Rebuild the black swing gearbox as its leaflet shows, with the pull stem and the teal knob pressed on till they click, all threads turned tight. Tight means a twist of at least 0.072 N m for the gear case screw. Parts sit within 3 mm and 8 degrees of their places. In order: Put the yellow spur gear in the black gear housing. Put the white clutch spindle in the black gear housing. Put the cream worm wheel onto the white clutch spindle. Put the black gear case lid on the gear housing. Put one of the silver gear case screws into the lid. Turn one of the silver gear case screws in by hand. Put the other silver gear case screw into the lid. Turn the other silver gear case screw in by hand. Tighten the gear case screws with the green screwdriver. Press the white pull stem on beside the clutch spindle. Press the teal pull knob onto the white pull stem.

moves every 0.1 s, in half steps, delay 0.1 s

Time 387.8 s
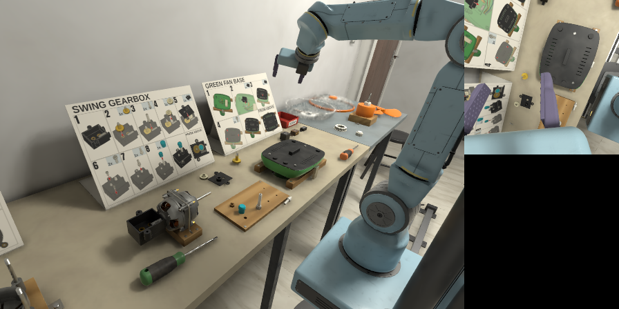C528 R560547462504583556596513474072e618505379

hold
B500504500
B500513500
B500526500
B500538500
B500547500
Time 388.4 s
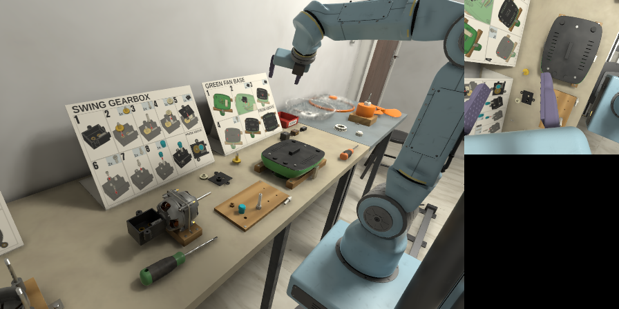C528 R553547455504583556596513474072e611505371

B500554500
B500559500
B500561500
B500558500
B500554500
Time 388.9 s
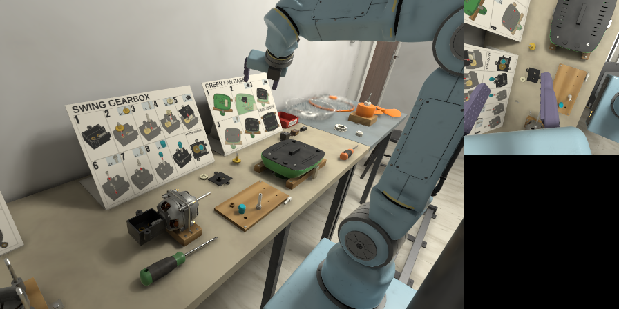C528 R534547434504583556596513474072e594505353

B500547500
B501537500
B501527500
B499514500
hold
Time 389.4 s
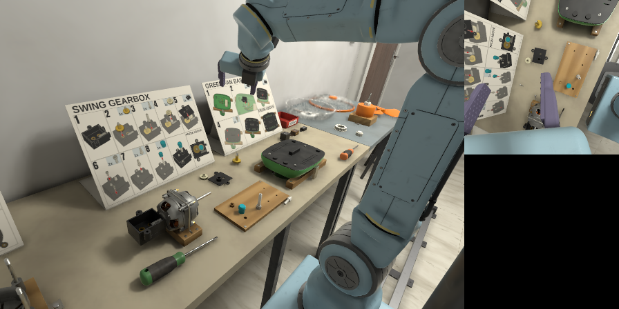C528 R519547418504582556596513474072e577505334

hold
hold
hold
hold
R500510513500500500460
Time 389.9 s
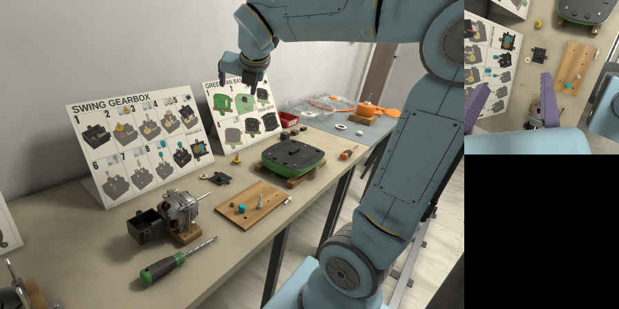C528 R519547418504583556596513474072e577505335

R499522526500500500460
R500546540500498497460
R500566547502496496461
R500580554502496496500
R499582553504494495500
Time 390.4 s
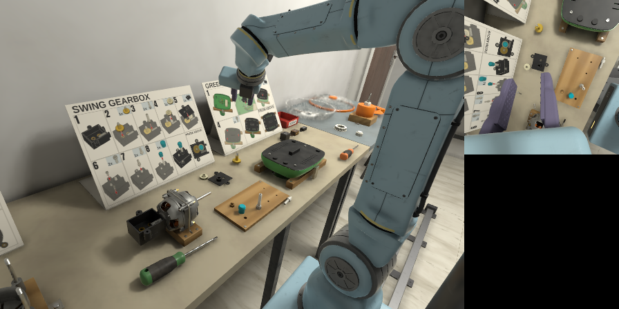C528 R519559428505582557596511476027e573505340

R501582552504494495500
R500584550502494493500
R500584550502494493500
R500584550504494495500
R501584552504494495500
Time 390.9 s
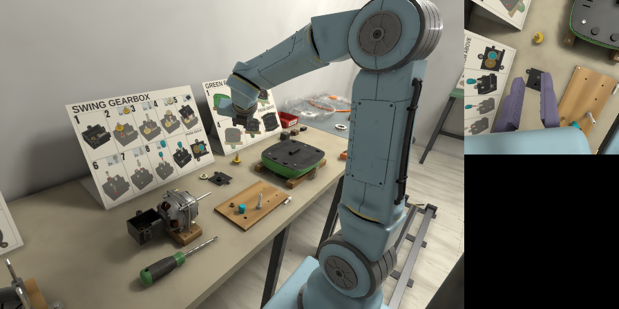C528 R519584444507580560598505481022e560507357

R500584550504492495500
R500584550504492495500
R500584550504494495500
R500580550504496495500
R500576547
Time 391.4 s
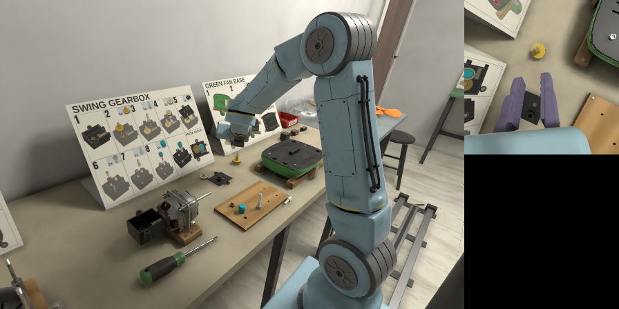C528 R518607458508577563599500487022e547514374

R502556536502498499500
R501536524
R500518513
hold
hold
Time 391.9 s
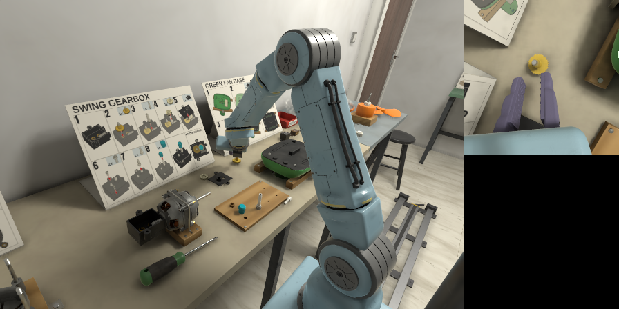C528 R519617464508577563599500488022e541519381

hold
R500504507
R502510516
R503516520
R501518519502498499500
R500518517
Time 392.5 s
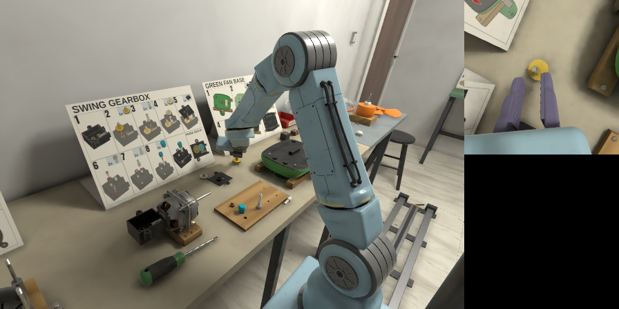C528 R519619467508577564599500488022e539522384

R501518514500500500500
R501512512
R502508509
R501504504
hold
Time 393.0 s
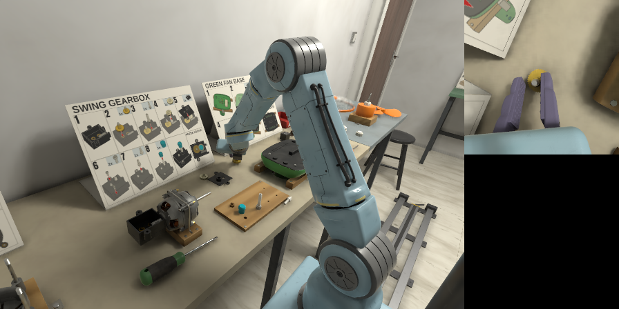C528 R519623471508577564599500488022e537524387

hold
R498500501500500500478
hold
hold
R499498498
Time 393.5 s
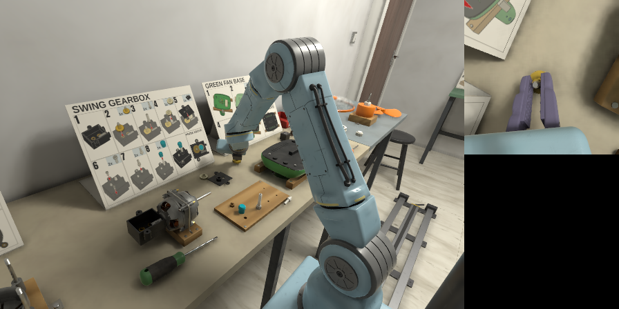C528 R519623471508577564599500488011e537524387

R498486497
R493474490
R482462469500496500500
R467454445500492500500
R456452428500488500500
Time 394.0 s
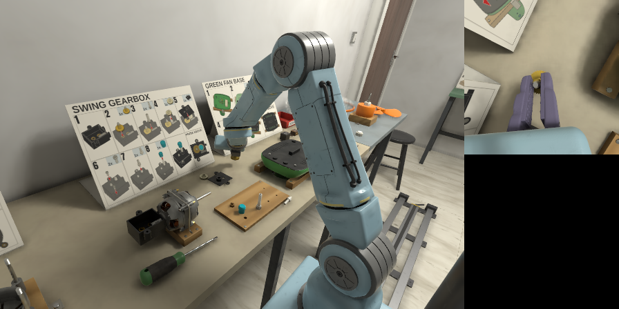C528 R515614464506576564600500491010e541519380

R451456420500482500500
R451458417500476500500
R449460418500472500500
R448462416500472500500
R446464413500472500500
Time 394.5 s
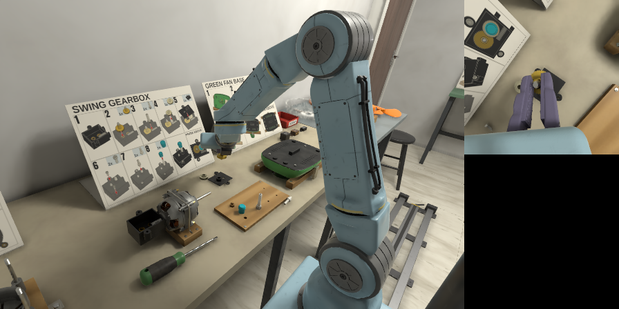C528 R503604443493576564599500511010e547512367

R446466413499470498500
R445470412497470500500
R445470412498470501500
R447474415500472500500
R446476410500470500500
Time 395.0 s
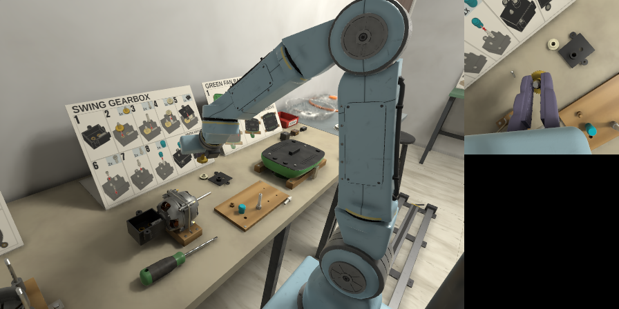C528 R488595418475576560592500539010e555507354

R445480412500470500500
R445482412500472500500
R445486409498472501500
R443494406498470501500
R445502409500470500500
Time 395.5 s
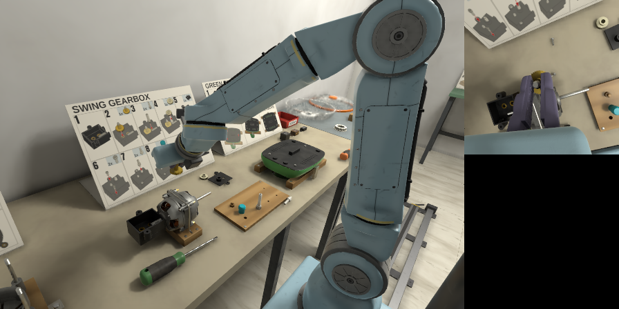C528 R473590393460576550578500563010e558506347

R445514409500472500500
R450526415500476500500
R456548428499482498500
R470564445499488498500
R482562469498492501500
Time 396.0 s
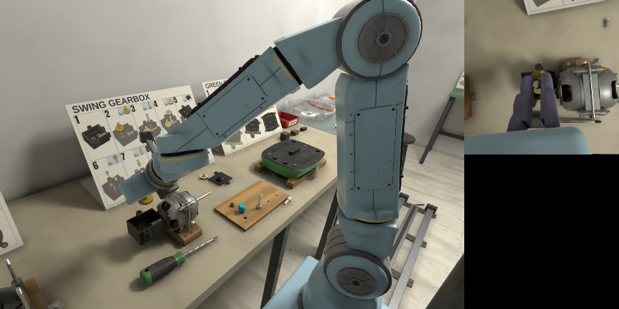C528 R460598370450577541562499578010e551508347

R492546486
R499526496500498500500
hold
hold
hold
hold
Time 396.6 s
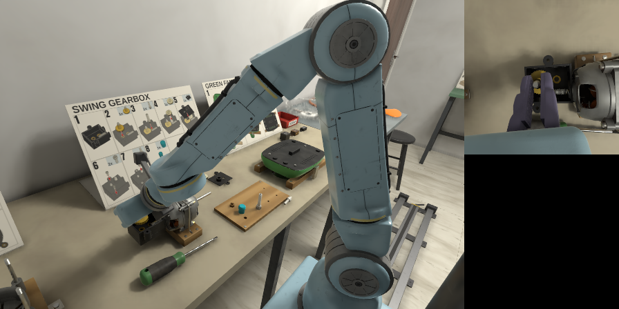C528 R458606367449577539560499580010e542510348

hold
R501500502
hold
R501500502
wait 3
R500502500
R499506498497500500500
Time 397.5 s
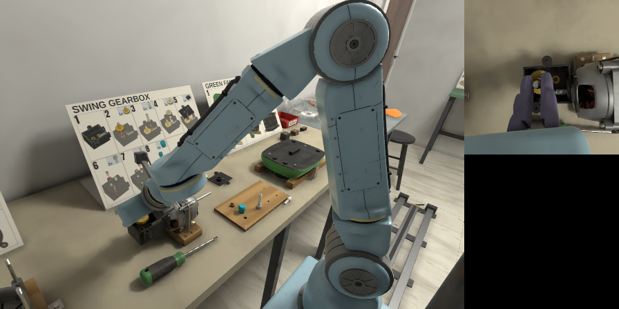C528 R459606367449577539560499580010e542510348

R496508498
R497510500
R500510500
R500510500
R500510500
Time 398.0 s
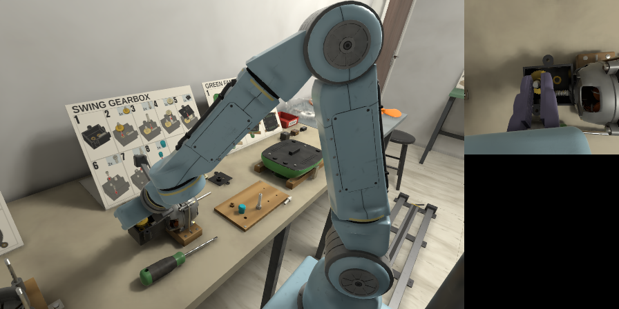C528 R458609367449577538560500580010e540511349

R500510500
R502510499
R500510500
R500510500
R500510500
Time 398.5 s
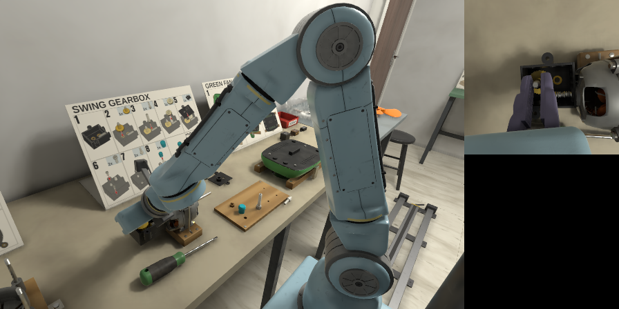C528 R458612367449577538560500580010e538512349

R500510500
R500510500
R500508500
hold
hold
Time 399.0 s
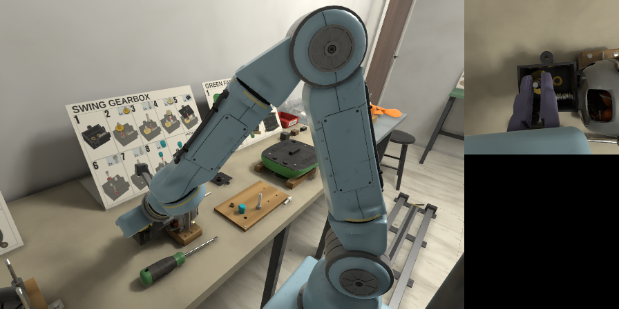C528 R458614367449577538560500580010e536512350

R500502500500500500510
R500498500500500500504
R500486500
R503472498
R514448502500504500500
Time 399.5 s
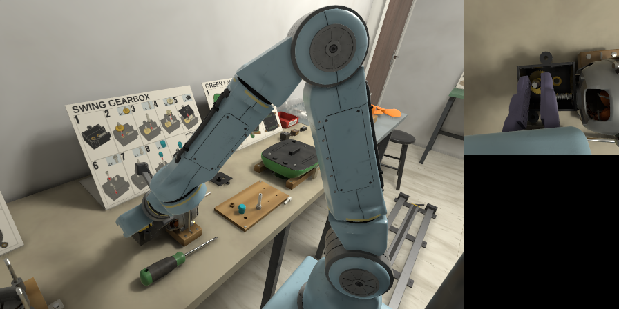C528 R458612367449577538560500580014e539511349

R528430507500512500500
R555436521500530500500
R581454535499548498500
R591472539498560497500
R595484541498566497500
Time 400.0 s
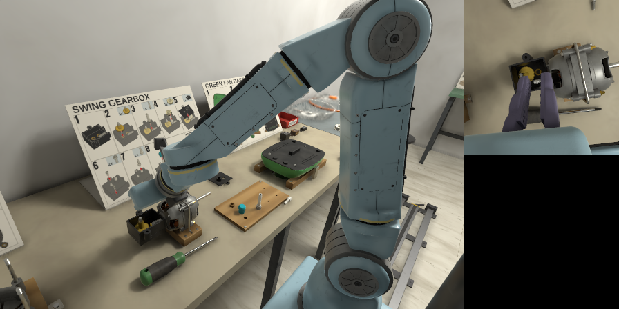C528 R473597373461578550579500561014e557506343

R593496541496568498500
R593500541497570500500
R594506540499570498500
R593510538499568498500
R593514538497570500500
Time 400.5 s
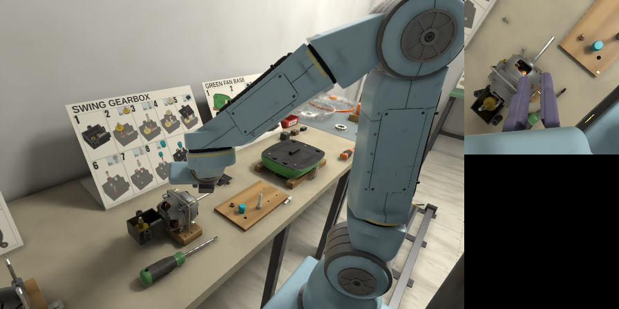C528 R498597384499580560600501501014e562505343

R592518537497570500500
R591526535497570500500
R588532535497568500500
R581540532499558498500
R574548530499544498500
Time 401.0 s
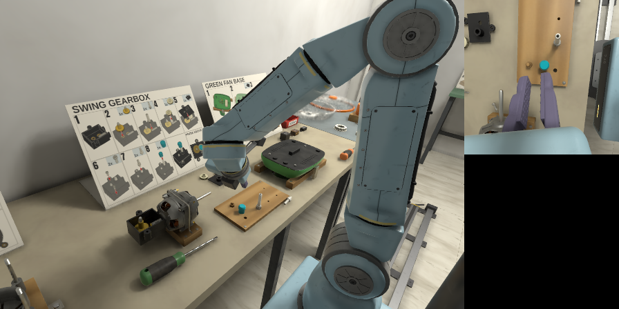C528 R520602393531582548584501445014e560506346

R551546522500526500500
R527536513500512500500
R509520506
hold
hold
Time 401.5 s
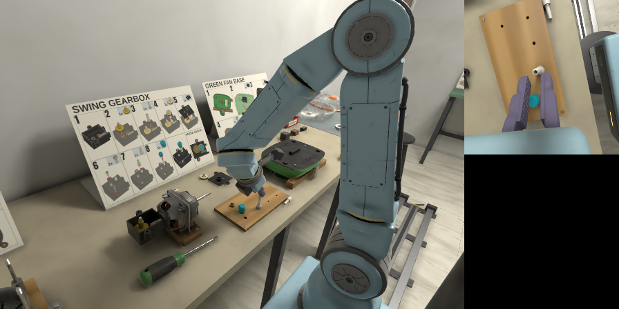C528 R532612398542582539569500428014e555507352

hold
R501506504500498500504
R504514509
R508518511501500502500
R507518510
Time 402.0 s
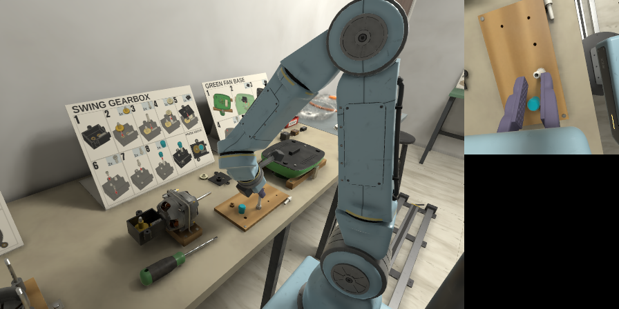C528 R533615400541582540569500428018e553508354

R506514508
R505510506
hold
hold
hold
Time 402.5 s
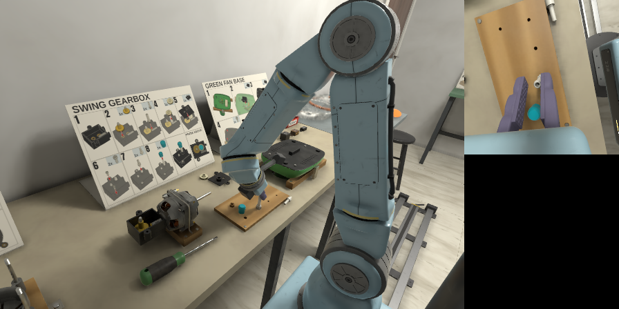C528 R534617401541582540569501428018e551508355

R500500500500500500481
hold
hold
R500498500
R500486500
R496470498500498500500
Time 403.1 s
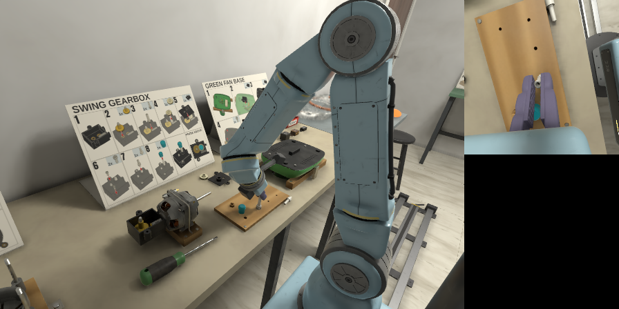C528 R534617401541582540569501428008e552508354

R477450492500492500500
R455438483500484500500
R433434477500466500500
R417440472500446500500
R413448470500436500500
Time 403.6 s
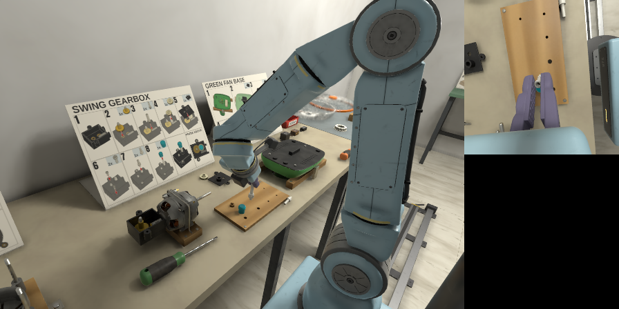C528 R525603397534582546579501439008e560506347

R413454470500432500500
R412458468500432500500
R409462468500430500500
R405468466500428500500
R404472464498430501500
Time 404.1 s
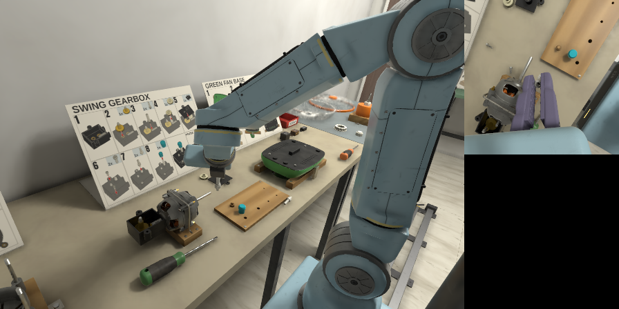C528 R498589387496582557600500507008e567505341

R404480461498430501500
R402490458498428501500
R403510460498430501500
R410530462500432503500
R426556468500442503500
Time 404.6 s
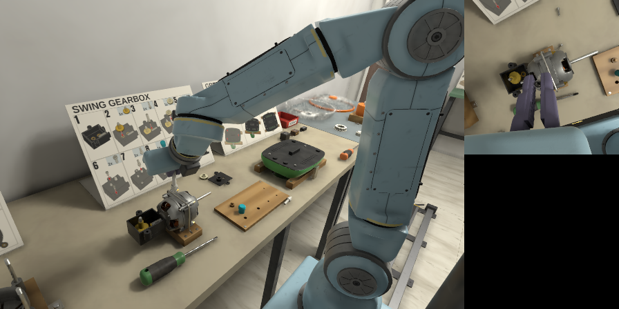C528 R472587376462582543574500567008e560506343

R449576475498454501500
R472572486499472498500
R491552494500488500500
R499528498498496501500
hold
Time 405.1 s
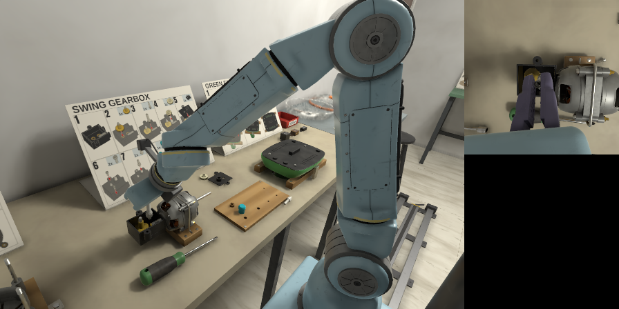C528 R462603371451582530551500586008e548508347

hold
hold
hold
R501506502502500499500
R501510502
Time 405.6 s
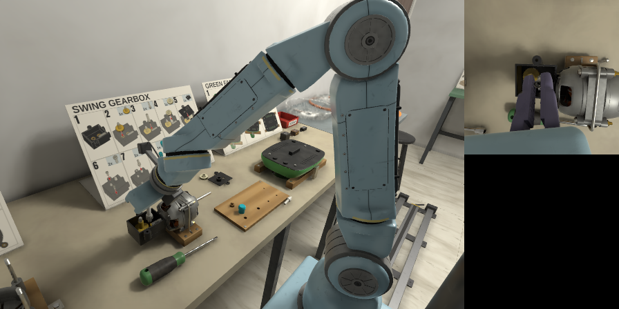C528 R462603371451582529551500586008e548508348

R500510500
R500508500
R500510500
R500510500
R500508500
